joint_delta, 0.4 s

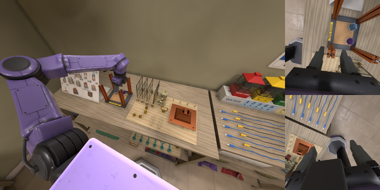R joints 167 17 -22 85 16 -91 48, 461 -480 400, 0 0 -100, -71 -71 0, 94. L joints 141 63 36 111 63 105 100, 459 383 227, -3 26 -97, 99 11 0, 45. Torso joints 842. Base. Head 26 50. Camera 119 34 694, 58 28 -77, 44 -90 0

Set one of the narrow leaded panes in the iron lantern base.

R501500500501500500500500 L466398559366623477135500
